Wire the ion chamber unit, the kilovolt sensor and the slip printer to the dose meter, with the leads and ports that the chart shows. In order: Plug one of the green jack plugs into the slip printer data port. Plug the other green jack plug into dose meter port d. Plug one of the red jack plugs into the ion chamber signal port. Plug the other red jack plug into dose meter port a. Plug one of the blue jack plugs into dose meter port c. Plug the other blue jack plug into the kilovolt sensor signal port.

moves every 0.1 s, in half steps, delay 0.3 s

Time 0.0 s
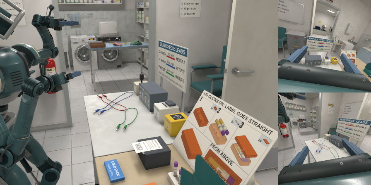C520 R419569501533508594590468471110e370632444 L407515599600506500500499400110e344564651

hold
B502498502
B507493507
B515487514
B522480520
B528475525
B532471530
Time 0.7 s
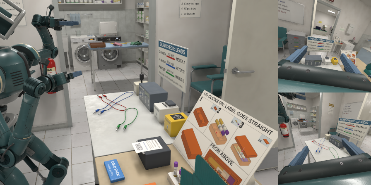C520 R422569501531508595591468473110e374632442 L408515598600506502502499400110e345564649

B535468533
B537467534
B537467534
B535469532
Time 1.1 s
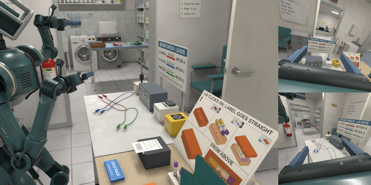C520 R437569498522508597593468481110e395632435 L415515593599506510510499401110e347564639

B532472530
B527476526
B521480520
B514486513
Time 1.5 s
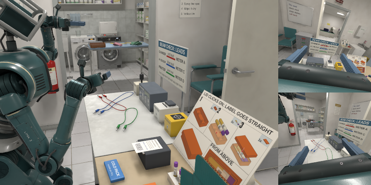C520 R455569496513508599594469490110e418632430 L424515589598506520520499402110e351564628

B508493507
hold
hold
hold
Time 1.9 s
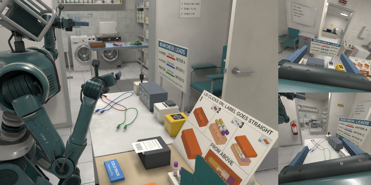C520 R463569496508508599595469494110e430632428 L428515587597506525525499403110e354564623

hold
hold
hold
L501504499500502500460
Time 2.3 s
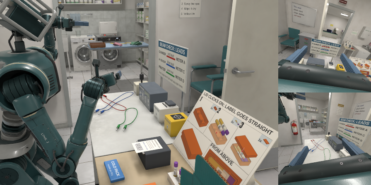C520 R463569496508508599595469494110e429632428 L428515588597506524525499403110e353564623

L511522491500508503460
L522544482499516507460
L533570473498530514460
L539590465498542520460
L546604458501550523460
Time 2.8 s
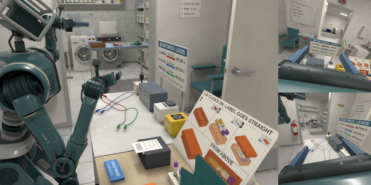C520 R463569496508508599595469494110e429632428 L430519586598509518518499402091e361571623

L549610455503556524460
L550612454504556525500
L549612455507556525500
L549610455510556522500e511558461
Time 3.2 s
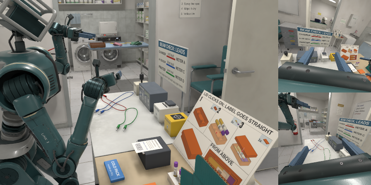C520 R463569496508508599595469494110e429632428 L439538579597523488488500401060e374596616

L547610457514556521500e517542467
L547610457515554519500
L547608457516554518500
L546608458518554516500
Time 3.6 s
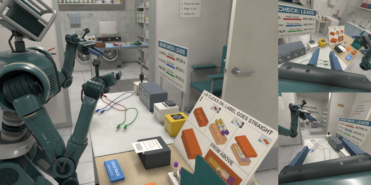C520 R463569496508508599595469494110e430632428 L450563569578540452448499415033e377609607

L546608458520554513500e553504478
L546606458522552512500e562502473
L546606458523552510500e565498470
L546606458524552506500
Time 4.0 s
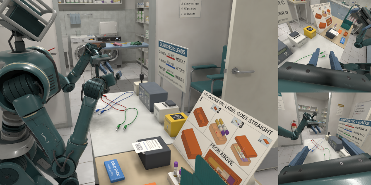C520 R463569496508508599595469494110e429632428 L460587559547556432418499442033e385611602

L545606457524552503500e564480477
L543606458523550502500e564478474
L541606461523548499500
L535596464518538498500
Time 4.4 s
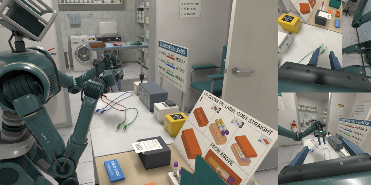C520 R463569496509508599595469494110e429632428 L470610550514570430402500479033e400609596

L528580469514526496500
L519560476508514497500
L510542482
L505524491501500499500
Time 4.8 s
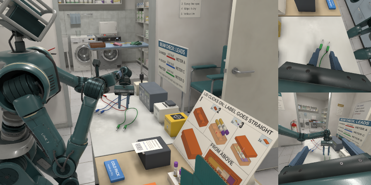C520 R463569496508508599595469494110e430632428 L478632541492580440401499512033e411607588

L503512494
hold
L500502500
hold
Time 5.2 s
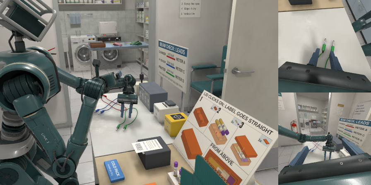C520 R463569496508508599595469494110e430632428 L480640538491581442401500517033e413608585

hold
hold
L499514486500500500494
L497528473
L497538473
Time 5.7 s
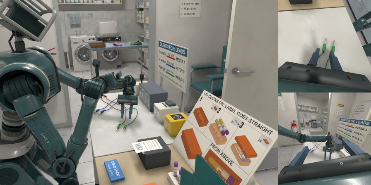C520 R463569496508508599595469494110e430632428 L480641538491581442401500516033e412609585

L498538482
L498530487
L498520493
L500510497
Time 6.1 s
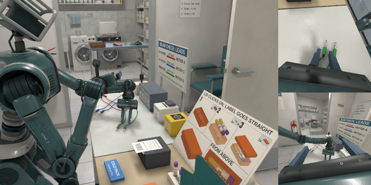C520 R463569496508508599595469494110e430632428 L479648533491581443401500516027e412611582

hold
hold
L500500500501500501473
hold
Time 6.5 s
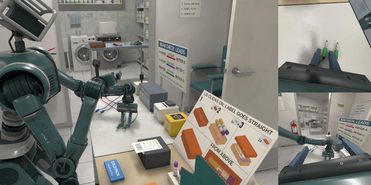C520 R463569496508508599595469494110e430632428 L479651532491581442401500516027e412612582

hold
hold
hold
hold
hold
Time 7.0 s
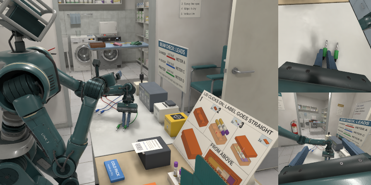C520 R463569496508508599595469494110e430632428 L479651532490582443401500516012e412612581

hold
L503480503500492500500
L506462505500482500500e490502508
L510458507500466500500
L512466508499450501500
L518472513497440500500
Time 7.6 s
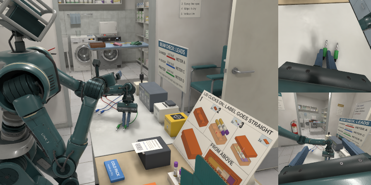C520 R463569496508508599595469494110e429632428 L480648532493582443401500512012e411612582

L525478517499436499500
L528484520500434500500
L532490521500432500500e477520498
L531496523500432500500e481522491
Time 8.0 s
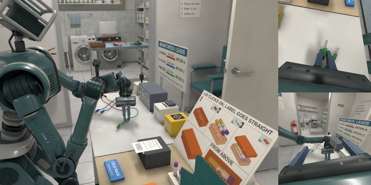C520 R463569496508508599595469494110e429632428 L483641535515581444403500474012e404615586

L532498521500432500500e487520485
L534500522500432500500e495516479
L534502522500434500500e500516473
L534502522500434500500
